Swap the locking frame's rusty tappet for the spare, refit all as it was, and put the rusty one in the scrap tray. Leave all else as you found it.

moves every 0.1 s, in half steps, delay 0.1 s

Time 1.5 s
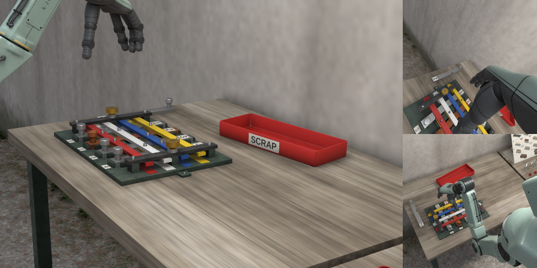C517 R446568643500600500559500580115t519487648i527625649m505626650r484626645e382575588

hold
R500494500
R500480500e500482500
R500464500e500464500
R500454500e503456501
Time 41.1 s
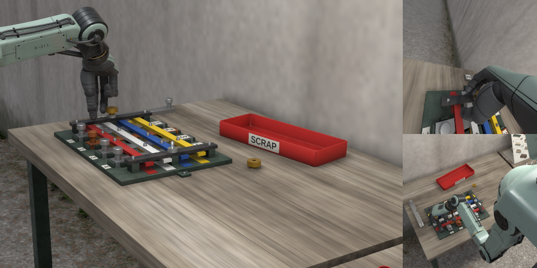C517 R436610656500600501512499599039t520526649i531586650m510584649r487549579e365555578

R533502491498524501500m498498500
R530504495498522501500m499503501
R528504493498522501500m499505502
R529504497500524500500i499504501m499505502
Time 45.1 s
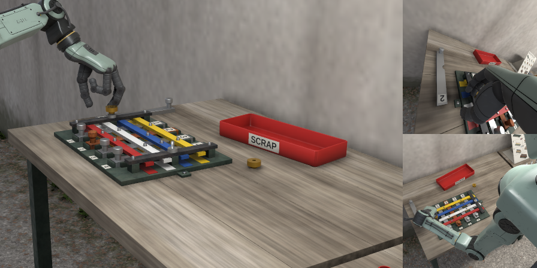C517 R434609674501600501599500485040t520526649i531586650m510585649r487549579e367553596

R491504467499522503500m498499500
R493506466499522503500m499503502
R492506469499522503500m499506503
R487504477499522503500m500506502
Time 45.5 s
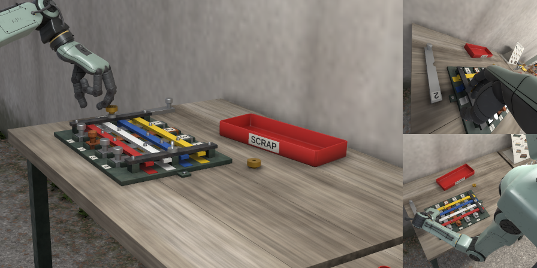C517 R431608668501600501595500469036t520526649i531583649m508581649r487549579e366553595

R481504484499522503500i500504501m500504501
R495504476499520503500i500504501
R520500462499518503500i500501500
R541498467500516500500
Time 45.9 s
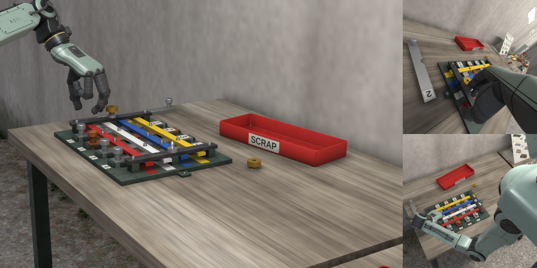C517 R430609663500600500589500454040t520526649i531586650m508585650r487549579e366553594

R553500481500512500500
R551500504500508500500
R539500521
R525500525497502499500
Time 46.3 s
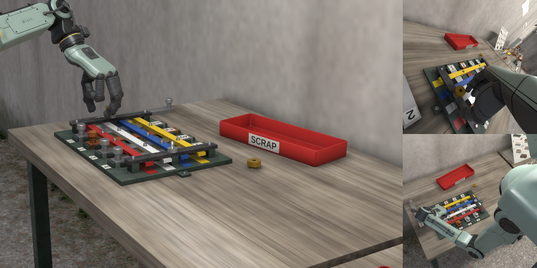C517 R440609661500600501585501447040t520526649i531586650m508586650r487549579e371552599

R516500518
R510500513
R509502512502500499500
R507502508
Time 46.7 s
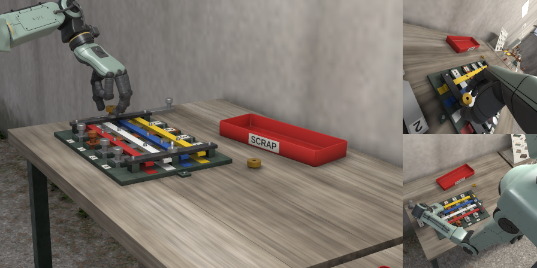C517 R443609665500600500585500447040t520526649i531586650m508586650r487549579e374550603

hold
hold
hold
hold
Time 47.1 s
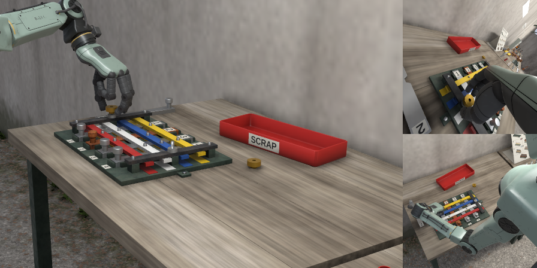C517 R444610666500600500585500447040t520526649i531586650m508586650r487549579e374550604

hold
R497498499t500502500i500499500m500498500
Rt500505500i500496500m500494500
R500500500t500508500i500492500m500491500
Rt500510500i500490500m500490500
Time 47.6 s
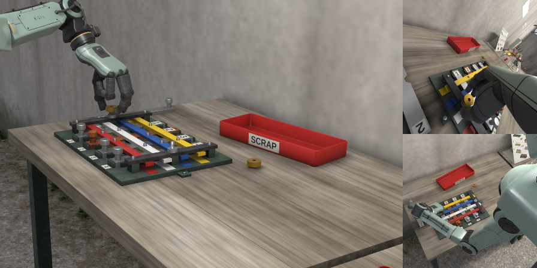C517 R444609666500600500585500447033t520530649i531583650m508581650r487549579e373550603

Rt500510500i500489500m500494500
Rt500503499i500501500m500498499
Rt501513495i499498498m500494496r500500497
Rt502521493i498494497m500490495
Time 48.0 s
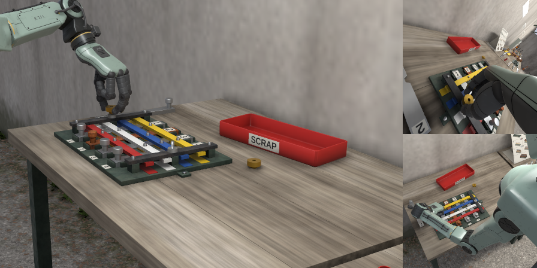C517 R444609666500600500585500447025t520533649i531577650m508577651r487549579e374550603

R500500500500496500500t501516495i499495498m500492496r500500496
R500498500500482500500t501516496i499493499m500490497r500500497
R502498499500468500500r500500497
R502498499500462500500t501517495i499493498m500489496r500500497
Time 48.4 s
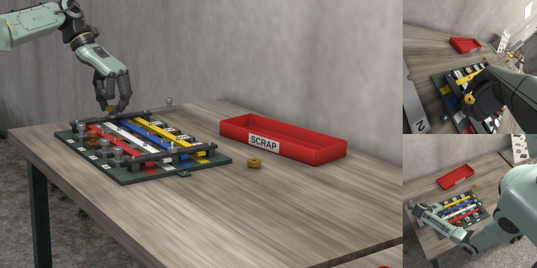C517 R444609666500600500589500455023t520535648i531577650m508577650r487549574e372551600

R499500498500464500500t502521494i499492497m499489495r500501497
R500500500500478500500t502524493i499492497m499488495r500501497
Rt502525492i499491497r500501497
Rt502521494i499492498m500489496r500501497
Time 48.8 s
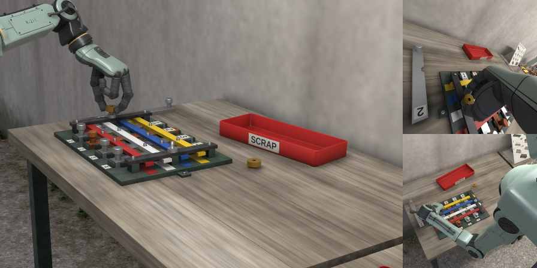C517 R444609666499600500597500475022t520535648i531576649m508576650r487550570e370553595

Rt502517496i499495499m500491497
R500496500r500501498
R500484500
R500470500t501517495i499494498
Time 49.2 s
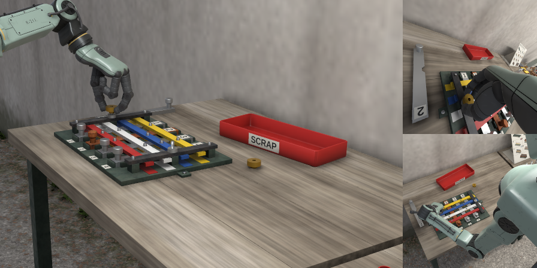C517 R444609666500600500597500474023t520535649i531577650m508577650r487551567e370553595

R500464500
R500464500t501518495i499493498m500490496
R503480501500498500500t501520494i499492498m500488495
R509496507500496500500t502523492i498490497m500487494
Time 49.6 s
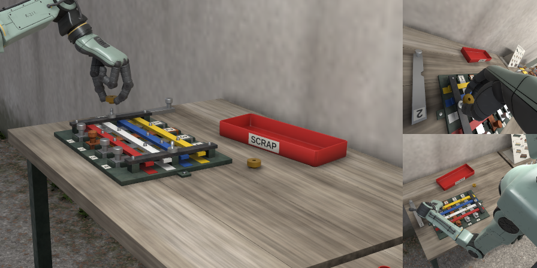C517 R444601666500600500597500475023t520535649i531577649m508577650r487551567e370553596

R524506518500490500500t502524492
R538508532500482500500
R552512544500474500500
R556514549500472500500
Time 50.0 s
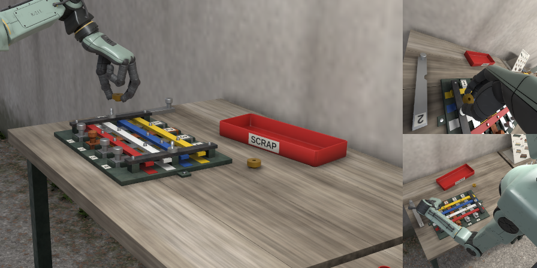C517 R450603671499600500599501485022t520535648i530577649m508577650r487551567e374551600

R547510537502478499500
R529504525502486499500
R513502512501492497500
hold
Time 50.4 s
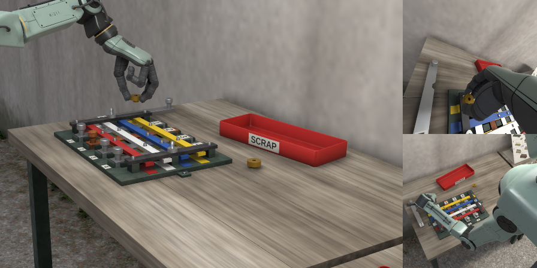C517 R459605679499600500600501500022t520535648i530577649m508577650r487551567e379549605

Rt501520493i499491497m499488495r500501500
Rt501516495i499494498m499490496
R500498500
hold
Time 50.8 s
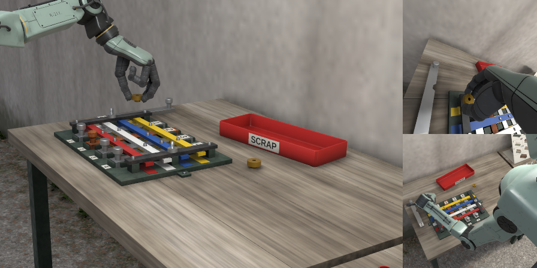C517 R459605679500600500600500500023t520535648i531577649m508577650r487552567e379549604

Re500510500
Re501522502
Re501528502
Re503530503
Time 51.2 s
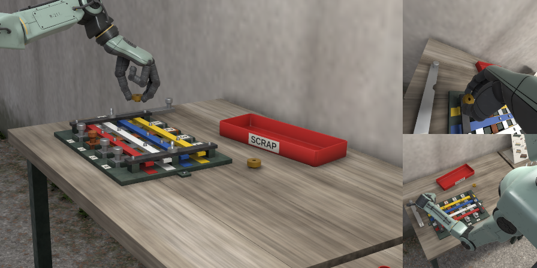C517 R459605679500600500600500500023t520535648i530577649m508577650r487552567e379553604

Re503534503
Re504536505
Re504536505
Re505534507
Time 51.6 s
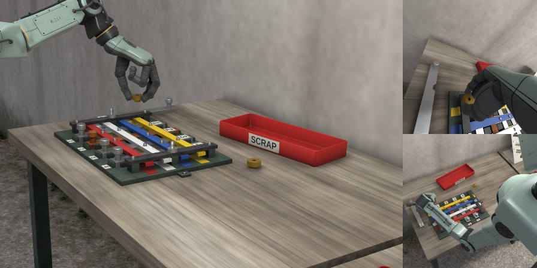C517 R459605679500600500600500500023t520535648i530577649m508577650r487552567e379559605

Re505532507
Re505528507
Re504524505
R500500500e504518505
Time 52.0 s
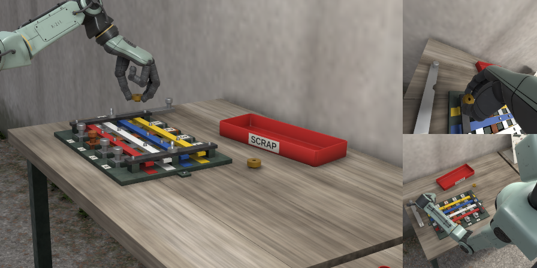C517 R459605679500600500600500500023t520535648i530577649m508577650r487552567e380566606

Re503510503
hold
hold
hold
R510496509500496500500
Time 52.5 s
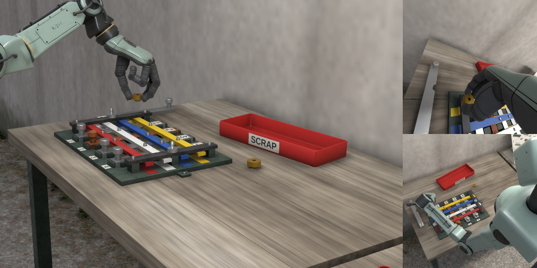C517 R459605679500600500600500500023t520535648i530577649m508577650r487552567e380568606

R525494520500488500500
R544512536500478500500t500517495i499493498
R560532549500472500500
R567542555500468500500t501520494i499492498m500488495
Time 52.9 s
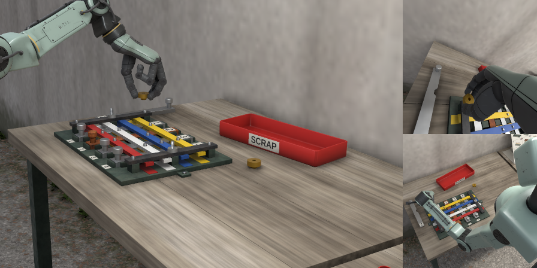C517 R466607685500600499599500512023t520535648i531577649m508577650r487552567e387565611

R568542557502466499500t501523492i499490497m500486494
R562540553502470499500
R557536546502474499500
R548530539504476499500t502523493
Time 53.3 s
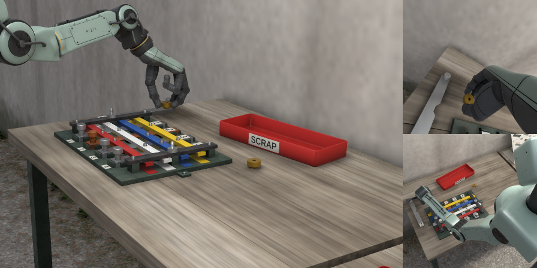C517 R480616697499600499594501535022t519535648i531577649m508577650r487552567e399556620

R538522530504482499500
R523516521501488497500t501514497i499494499m499492497
R510516509501494497500t500503500i500499500m500498500
R503514501t500500499i500501500m500501500
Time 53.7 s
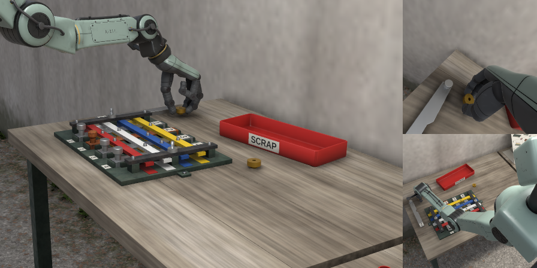C517 R487620703499600499589501546023t519535648i531577649m508577650r487552567e404550623

hold
R500500500t500500499i500501499m500501499
Ri500501500
Rt500496500i500504500m500504500
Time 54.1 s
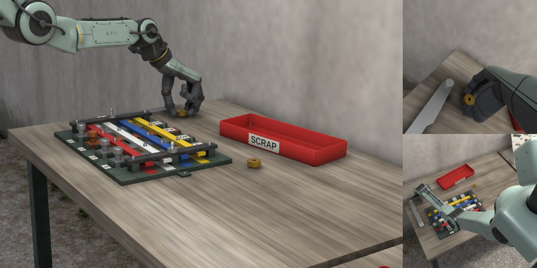C517 R488622703500600500588500547027t519533648i531578649m508579650r487552567e405550624

Rt500493501i500507501m500508500r500498505
Rm500506500r500498506
Rr500499506
R500496500t500499500i499501500r500499506
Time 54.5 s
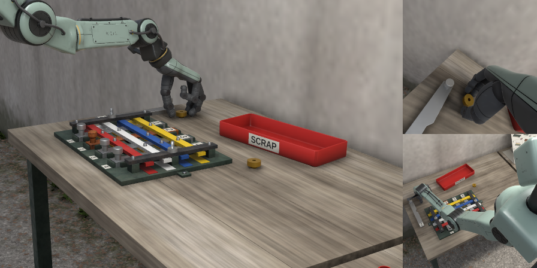C517 R488622703500600500588500547040t519527649i531585650m508586650r487550572e405550624

R500482500r500499506
R500472500t501504500i500497500m500497500r500499505
R499474503500498500500t501502500i500499500m500499500
R495480509500494500500t501509499i500496500m500496499r500500499
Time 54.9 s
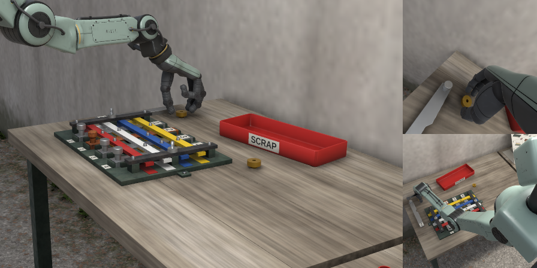C517 R488618703500600500588500547037t519528649i531584650m508585650r487549579e404550623

R487482520500486500500t500501500i500498500m500498500r500499500
R479480534500480500500t500504499i500497499m500497499
R475472544500472500500t499497500i500501500m500500501r500500501
R470472550501468502500t500498500i500501500
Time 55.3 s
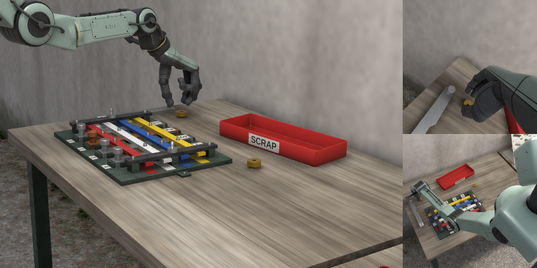C517 R484614708500600500582500557029t520533648i531581649m508582649r487548579e404549625

R475480544501472502500t500498501
R480492531500478500500
R490510519500488500500m500499499
R494522507
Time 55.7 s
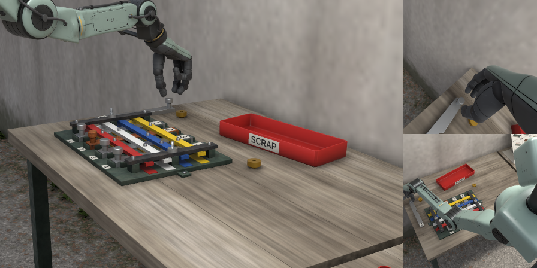C517 R479610717500600499569500572033t520530649i531582650m508583650r487549580e405546628

R499514503503498501500
hold
R499500498500500500500
hold
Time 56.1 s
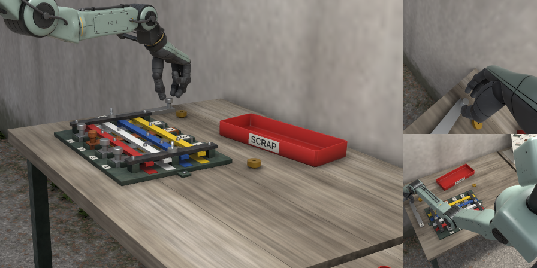C517 R479613718500600500568500573032t520530649i531582650m508582649r487549580e405546628

R500500500
hold
hold
R500490500
R497482499
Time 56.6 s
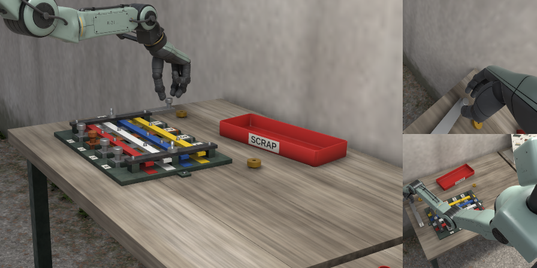C517 R479613718500600500568500573032t520530649i531582650m508582649r487549580e405546628

R491490493502500499500
R482502488504500499500
R485512489
R492512497
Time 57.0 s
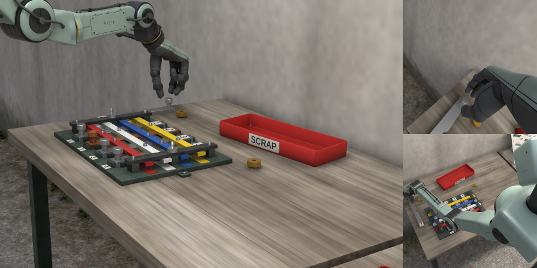C517 R476611716501600502568498573032t520530649i531582650m508582649r487549580e402550625

R498508501
R500504500
hold
hold
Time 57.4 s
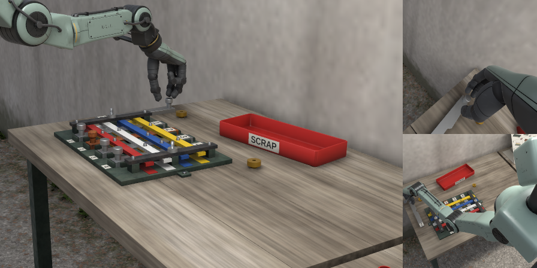C517 R476613716501600502568498573032t520530649i531582650m508582649r487549580e402550625

hold
R500490500
R503484501
R509492505
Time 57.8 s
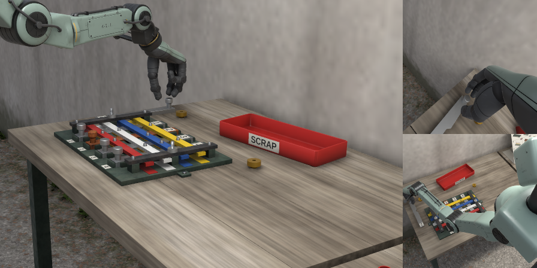C517 R476611716501600502568498573032t520530649i531582650m508582649r487549580e402550625

R514502509
R514508509498500501500
R510512505
R505506502
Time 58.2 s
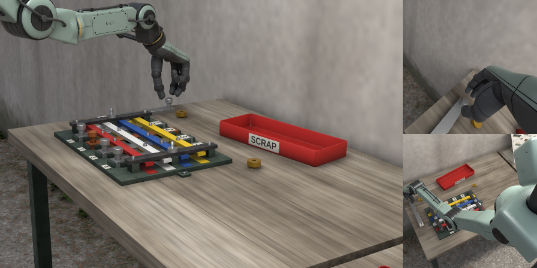C517 R479613718500600501568499573032t520530649i531582650m508582649r487549580e405546628

R500502500
hold
hold
hold
R500514500
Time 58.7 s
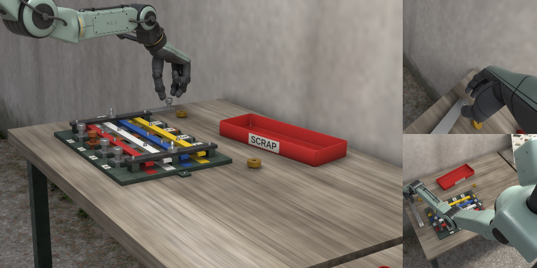C517 R479613718500600501568499573032t520530649i531582650m508582649r487549580e405546628

R498526501t500502500i500499501m500499501
R498530501t500506500i500496501m500496501
R499526503i500495500m500495500
R498516501t500505500i500493500m500494500
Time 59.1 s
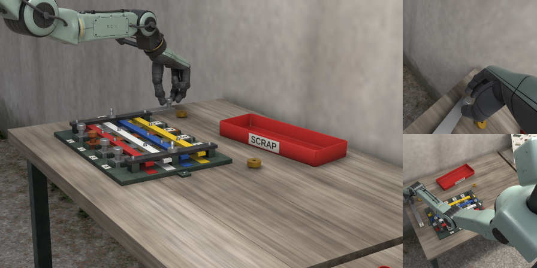C517 R479618718500600501568499573026t520534649i531580651m508579650r487549580e406545629

Rt500505500i500493500m500494500
Rt500505500i500493500m500495500
Rt500500499i500493499m500494499
Rt500502499i500498499m500499499
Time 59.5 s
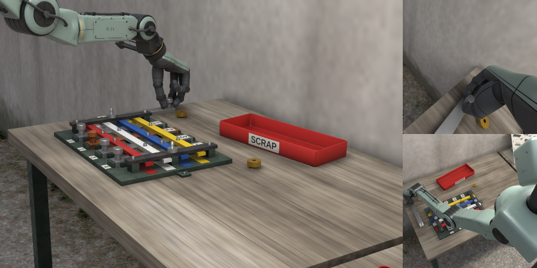C517 R478619718500600501568499573014t520538649i531571651m508572650r487549580e406545629

Rt500509497i499497498m500497498r500500499
Rt502519494i498493497m500494497r500500496
Rt503527491i498489496m499490496
R503498501500498500500t503524492r500500496
